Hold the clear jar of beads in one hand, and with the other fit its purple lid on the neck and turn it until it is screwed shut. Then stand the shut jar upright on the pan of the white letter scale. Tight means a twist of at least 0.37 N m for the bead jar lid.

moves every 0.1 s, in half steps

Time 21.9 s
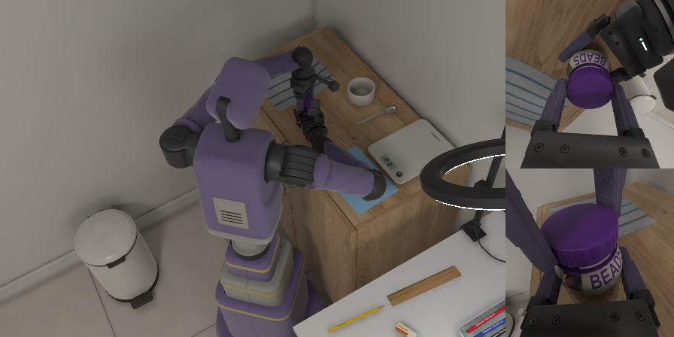C553 R496847565478514596597500522058e536829473 L498836560500600500439500421050e444790540

L494502497500586500500
L495502499500600500500
L496502498499606498500
L495500496499606498500
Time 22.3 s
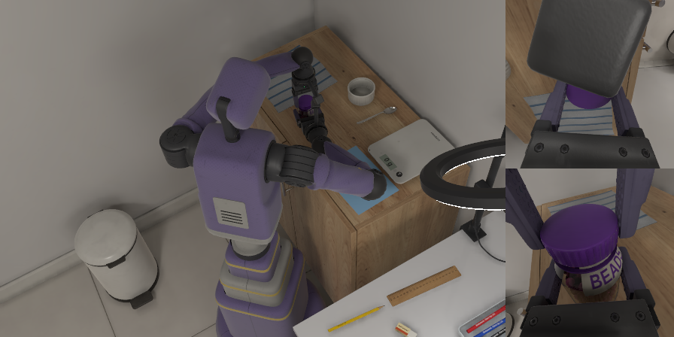C553 R496848565478515596597500522058e536829473 L498836560500600500401500483050e444791540

L495500496499606498500
L495502496499606498500
L495502496499606498500
L495502496499606498500
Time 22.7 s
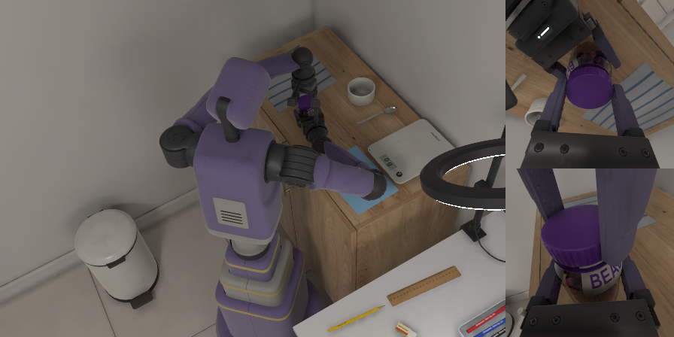C553 R496848565478515596597500522058e536829473 L497836560500600500420500560050e444791540

L495502496499604498500
L495502496499606498500
L495502496500606500500
L495502496500606500500
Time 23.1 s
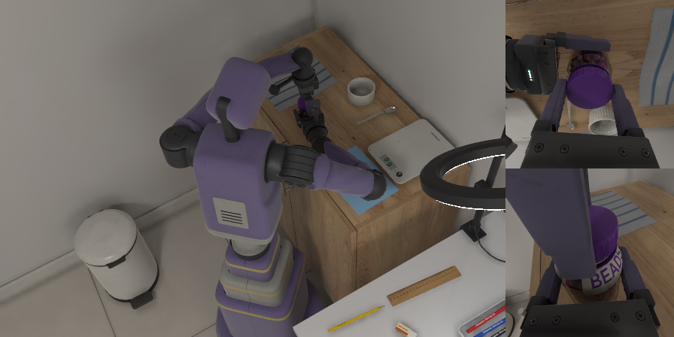C553 R496848565478514596597500522058e536829473 L497836560500600500487500599050e444792540

R497496499 L495502496498606501500
L495502496498606501500
L494500494498604501500
L494500494498604501500
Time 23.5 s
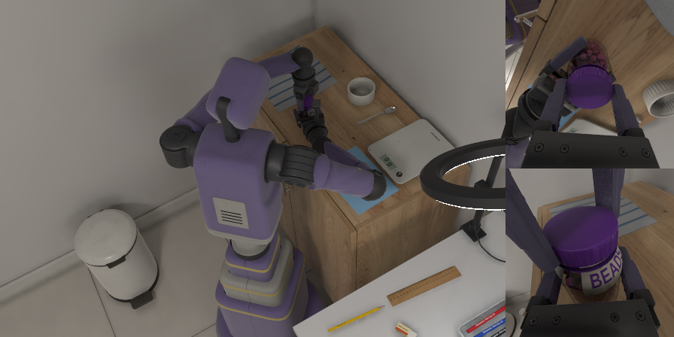C553 R496847565478514596597501522058e536829472 L498836560500600500562500579050e444792540

L494502494498606501500
L495502496498606501500
L494502497498606501500
L493502495500598500500
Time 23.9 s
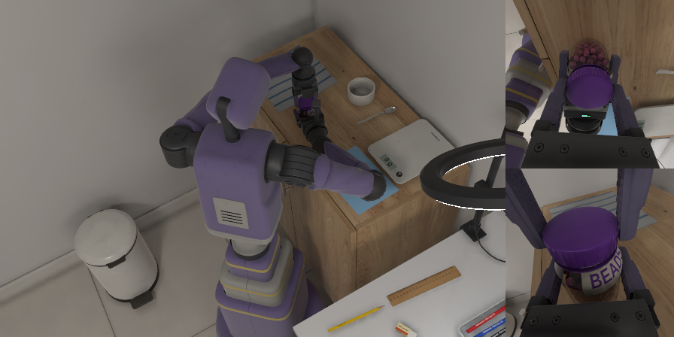C553 R496847565478514596597501522058e536829472 L498837560501600500599499511050e444793540

L494502494500578500500
L494502494501560502500
L494502494499546503500
L494502497499538503500
